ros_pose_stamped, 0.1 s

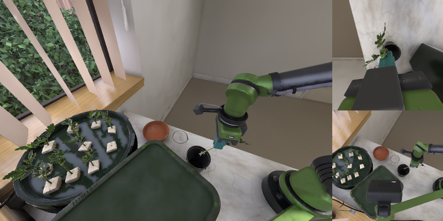R 206 223 891, -2 -3 -100, -83 56 0, 3. Camera 58 471 1253, 69 -26 -67, -35 -94 0
pose: {position: {x: 0.2062, y: 0.2235, z: 0.8910}, orientation: {x: 0.467, y: -0.884, z: 0.009, w: 0.016}}
gripper: {position: 0.0030}

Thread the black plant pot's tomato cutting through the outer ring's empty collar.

pose: {position: {x: 0.2059, y: 0.2230, z: 0.8943}, orientation: {x: 0.466, y: -0.884, z: 0.012, w: 0.019}}
gripper: {position: 0.0046}
